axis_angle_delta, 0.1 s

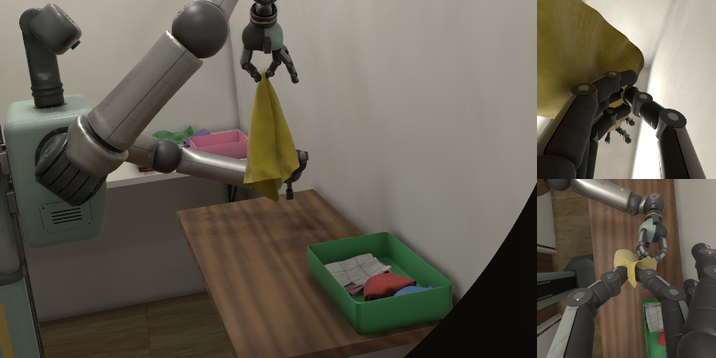R 533 45 448, 2 50 -86, 100 -9 -3, 0, tips 0 -6 146, 23 78 145, 0 8 148, -23 78 145. L 593 63 241, -25 -88 41, 96 -28 0, 0, tips 0 7 147, 23 2 146, 0 -11 148, -23 0 145. Base. Camera 53 -1603 686, 27 92 -27, 95 -30 -9

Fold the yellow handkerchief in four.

right position: 0.0 0.0 0.0; gripper: 0.0; thumb: 0.0 1.0 -0.5; index: 0.0 0.0 0.0; middle: 0.0 -1.7 -0.8; ring: 0.0 0.0 0.0
left gripper: 0.1; thumb: 0.0 -1.3 -0.6; index: 0.0 0.2 -0.1; middle: 0.0 0.9 -0.3; ring: 0.0 0.3 -0.1
base: 0.0 0.0 0.0
